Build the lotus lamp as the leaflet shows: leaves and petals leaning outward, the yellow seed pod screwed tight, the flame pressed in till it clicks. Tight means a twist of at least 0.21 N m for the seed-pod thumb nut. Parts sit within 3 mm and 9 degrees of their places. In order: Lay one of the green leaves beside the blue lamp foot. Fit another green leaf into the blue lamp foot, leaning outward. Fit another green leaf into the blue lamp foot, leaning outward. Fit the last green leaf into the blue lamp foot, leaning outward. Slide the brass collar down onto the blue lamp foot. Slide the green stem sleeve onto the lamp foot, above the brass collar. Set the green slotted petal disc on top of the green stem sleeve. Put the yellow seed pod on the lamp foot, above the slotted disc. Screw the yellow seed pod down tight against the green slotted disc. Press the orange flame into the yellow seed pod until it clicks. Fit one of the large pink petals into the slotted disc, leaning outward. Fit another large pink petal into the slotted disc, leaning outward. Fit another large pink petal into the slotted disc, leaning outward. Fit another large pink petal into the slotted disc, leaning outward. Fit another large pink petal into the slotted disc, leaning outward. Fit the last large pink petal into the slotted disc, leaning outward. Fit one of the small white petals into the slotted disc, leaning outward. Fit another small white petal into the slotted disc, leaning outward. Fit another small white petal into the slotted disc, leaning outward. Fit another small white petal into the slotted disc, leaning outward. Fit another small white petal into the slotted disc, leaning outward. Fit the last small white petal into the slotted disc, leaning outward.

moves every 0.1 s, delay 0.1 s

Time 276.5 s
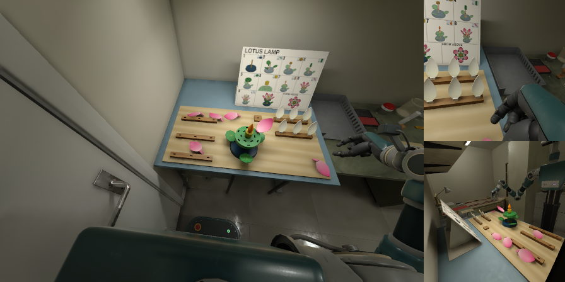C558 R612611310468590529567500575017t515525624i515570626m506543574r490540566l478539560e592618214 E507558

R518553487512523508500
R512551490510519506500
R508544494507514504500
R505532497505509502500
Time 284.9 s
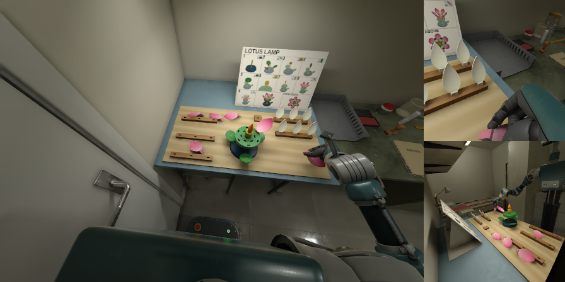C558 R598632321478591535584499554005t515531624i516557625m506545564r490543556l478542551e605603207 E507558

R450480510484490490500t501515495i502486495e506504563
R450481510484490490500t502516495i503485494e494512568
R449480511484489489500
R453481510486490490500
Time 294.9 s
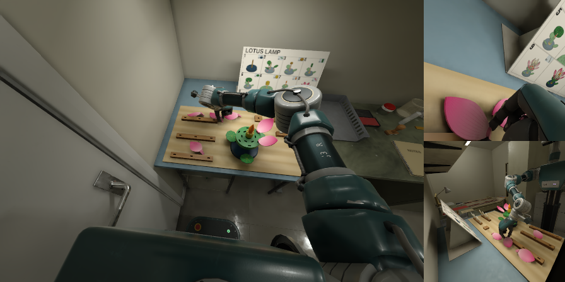C558 R512648379508599486557507582005t515531624i516558625m506544573r490540565l479539558e552566313 E507558

Rt501517495m500500497r500500497
Rm500500497r500500497l500500498
Ri502485494m500500497l500500498
Rt502516495m500500497r500500497l500500498
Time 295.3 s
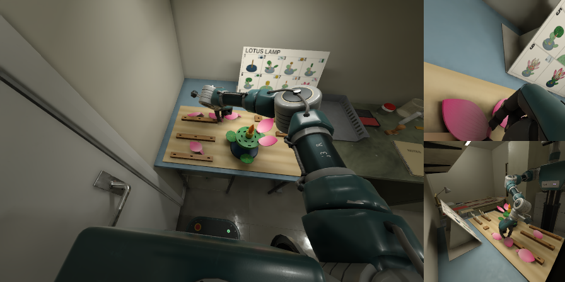C558 R512648379508599486557507582004t515532624i517557625m506544569r491540561l479539555e552566313 E507558

hold
Rt503516495m500500497r500501497l500501498
hold
R500498499m500500497r499501498l500501498
R500494499
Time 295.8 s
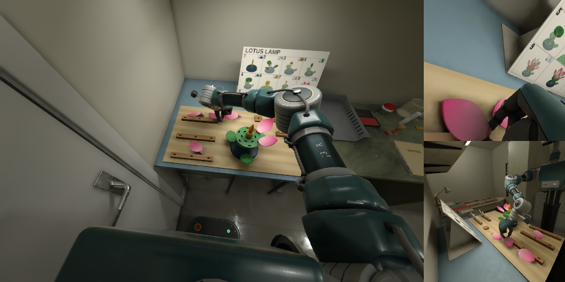C558 R512648379508599486557507582004t515532624i517557625m506544565r491541558l479540553e552566313 E507558

R499487499
R498475499m500501499r500502499l500501499e502484502
R499462499e505476502
R501450499498499500500e508472501
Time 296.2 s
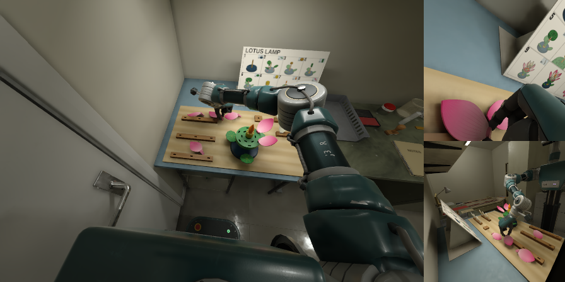C558 R512642379508599486557507582004t515532624i517557625m506544563r490542556l478541551e553562313 E507558

R502442497497498500500
R506438494495496500500
R509438491492493501500e516467495
R512438488490490501500e518466492
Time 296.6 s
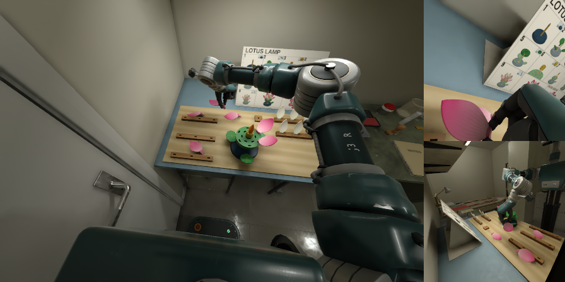C558 R514619377509598483555510583004t515532624i517557625m506545563r490543556l478542551e559549313 E507558

R513439486489488501500e517469491
R516442483487486502500e519474489
R520447480485483504500e521480489
R526458474483478506500e530488485
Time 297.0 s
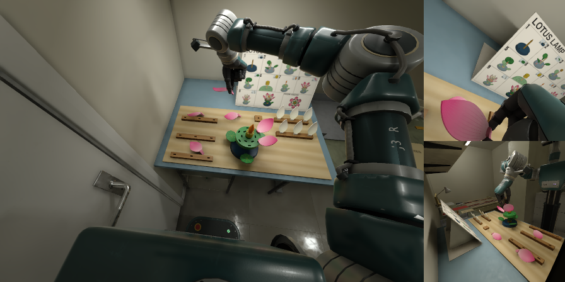C558 R520593372511594469539525589004t515532624i517557625m506545563r490543556l478542551e567535308 E507558

R532471469482472509500t504517495e537496482
R537485463482465513500e544506478
R540494459483461516500
R541499458488459519500
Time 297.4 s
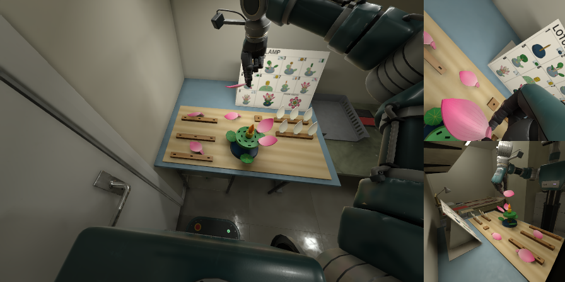C558 R533579358516586452498549587004t517532624i517557625m506545563r490543556l478542551e584533300 E507558

R541500460494458522500
R540500462502459523500
R539501465509461524500e544524451
R537504469515463523500
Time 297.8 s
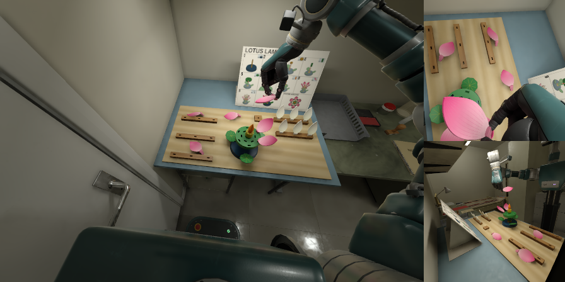C558 R551578342519587456436545561004t517532624i517557625m506545563r490543556l478542551e604543284 E507558

R535510474520467521500
R530524480521473517500
R525537486521480513500t501516494
R518551491517486509500
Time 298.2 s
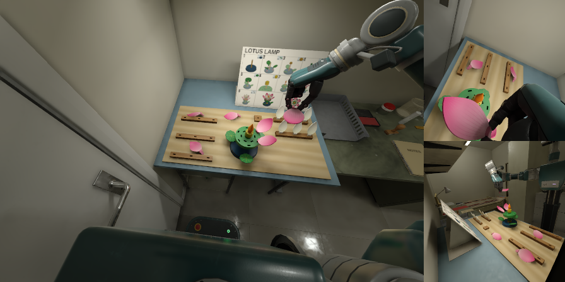C558 R566584333505599488404508528004t517532624i517557625m506545563r490543556l478542551e618553263 E507558

R513559494514490506500
R510563496512493504500e505512477
R509564497510495502500e503510483
R506564497508496501500e500513493
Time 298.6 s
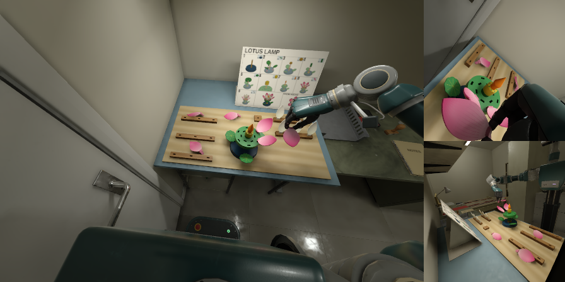C558 R572608331494599510401493512004t517532624i517557625m506545563r490543556l478542551e622560249 E507558

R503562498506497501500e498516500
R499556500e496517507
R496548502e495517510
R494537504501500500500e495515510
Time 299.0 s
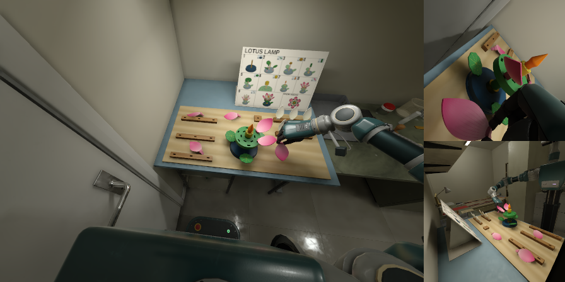C558 R574635331492598518401490508004t517532624i517557625m506545563r490543556l478542551e622566249 E507558

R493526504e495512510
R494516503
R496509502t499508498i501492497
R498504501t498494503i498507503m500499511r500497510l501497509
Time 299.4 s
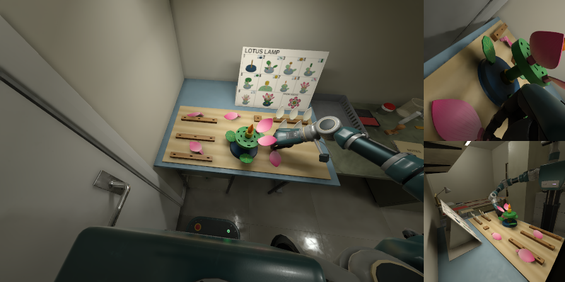C558 R572647333492598519401490508000t517540621i518550622m506545563r490543556l478542551e620571253 E507558

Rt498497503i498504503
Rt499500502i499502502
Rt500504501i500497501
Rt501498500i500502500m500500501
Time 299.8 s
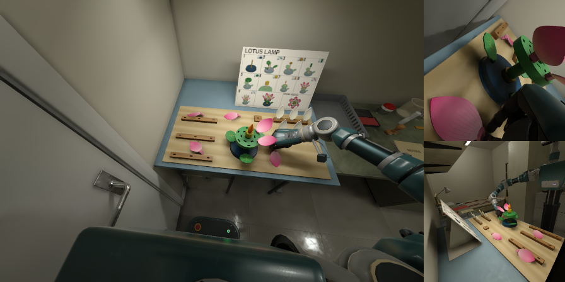C558 R571648333492598519401490508000t514537624i516555626m506544573r490540565l479539559e619572253 E507558

Rt501490500i499511500
Rt502482499i499516500
Rt501486500
Rt500494500
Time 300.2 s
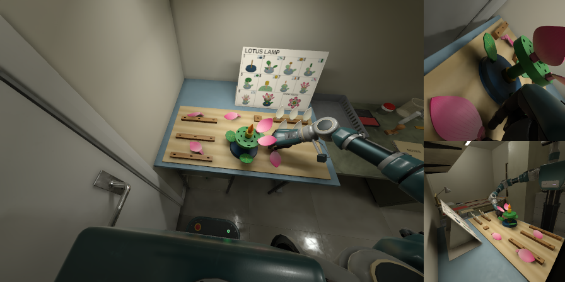C558 R571648333492598519401490508009t515529624i516563626m506544574r490540566l479539560e619572253 E507558

Rt499500500
hold
hold
R499498499t500501500
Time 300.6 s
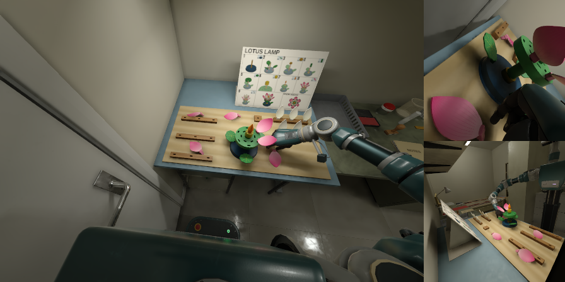C558 R571648333492598519401490508018t515523624i515569626m506544574r490540566l479539560e619572253 E507558

R499494500
R499490500500502500500
R499485500497508500500
R499483499494516500500
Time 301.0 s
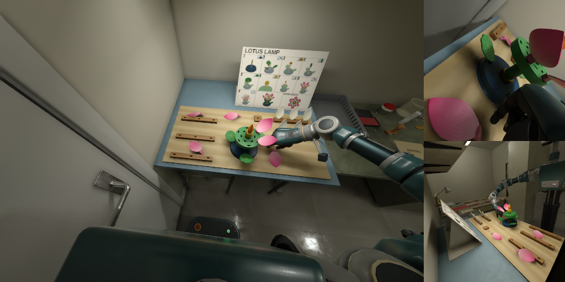C558 R571646333492598519401490509017t515524624i515569626m506544574r490540566l479539560e620571253 E507558

R498485497491528501500
R499491494488537503500
R499494493488540505500
R499497492488539506500
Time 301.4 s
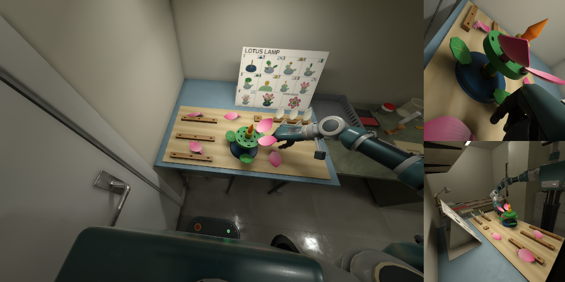C558 R572641332495600508411492546017t515524624i515569626m506544574r490540566l479539560e622567248 E507558

R499497492490538507500
R500498492491536508500
R500498492492535509500
R500498492494534510500
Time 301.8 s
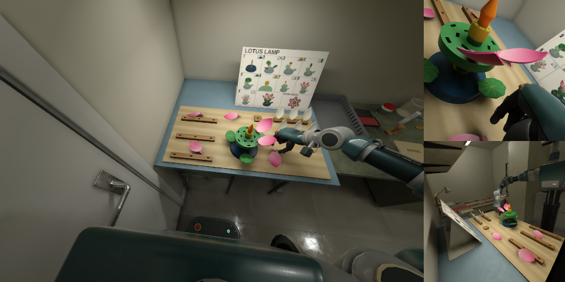C558 R572640329486599497450496586017t515524624i515569626m506544574r490540566l479539560e624563241 E507558

R500498492496533510500
R500499491496532510500
R500499491498532511500
R501499491499533511500e500501484
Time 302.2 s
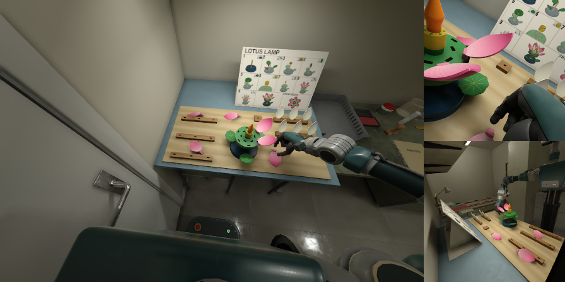C558 R572639326471596500496499600017t515524624i515569626m506544574r490540566l479539560e624561235 E507558

R500498491500534511500e500503485
R500499490501535511500e499504490
R499498490504536511500e499505493
R499499489506538511500e499510495
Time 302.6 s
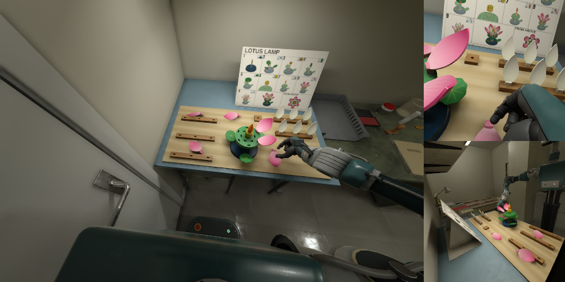C558 R572638322459590516544503590017t515524624i515569626m506544574r490540566l479539560e624562230 E507558

R498498487508542512500
R496499486510546512500
R495499486512547510500
R495501487513544507500
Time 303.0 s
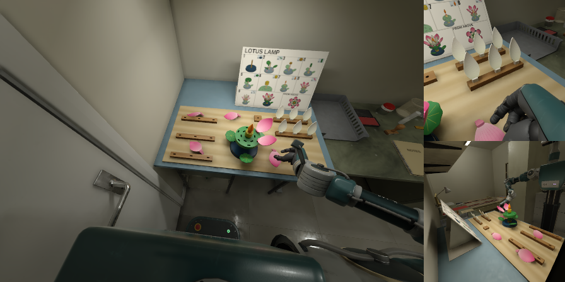C558 R572638319465579550587507549017t515524624i515569626m506544574r490540566l479539560e623570230 E507558

R495505490511536504500
R496508492508526503500e477549504
R497509495504515501500e483533497
R498508497501507500500e490518496
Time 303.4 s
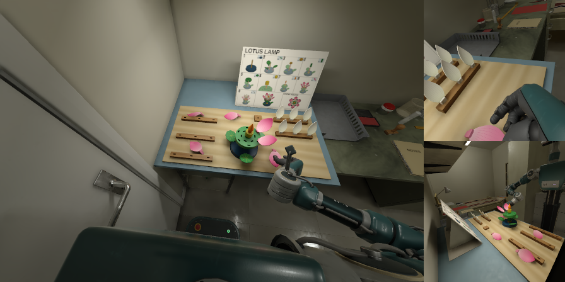C558 R572638315492568573599511500017t515524624i515569626m506544574r490540566l479539560e615593233 E507558

hold
hold
hold
R498502506500500498500e495508500
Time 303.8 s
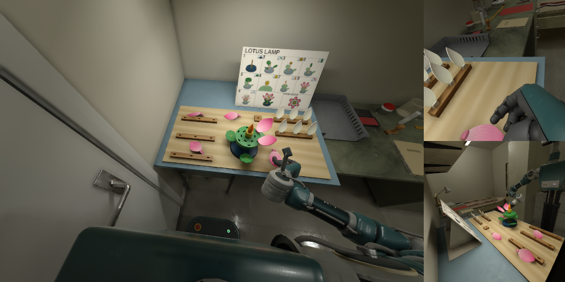C558 R572640315497567574599512494017t515524624i515569626m506544574r490540566l479539560e612598233 E507558

R498506513500500495500e488518501
R498510520500499493500e481526501
R499513524500499492500e477529502
R499514522499500494500e478525501
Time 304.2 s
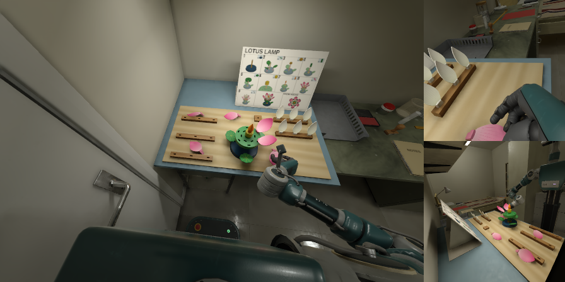C558 R572643320500567574600506495017t515524624i515569626m506544574r490540566l479539560e607605233 E507558

R499512517500500497500e482519499
R500508510e488512497
R500505504e493508496
Re497503497
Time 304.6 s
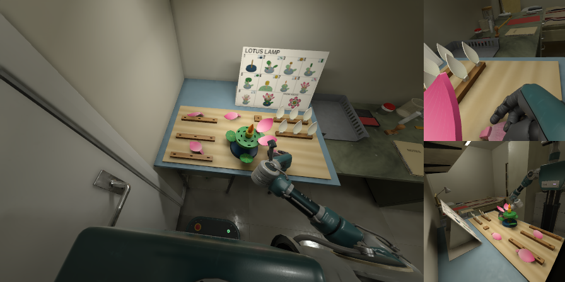C558 R572648328504567574600500495017t515524624i515569626m506544574r490540566l479539560e599614233 E507558

hold
hold
Rt500504500i500494499
hold
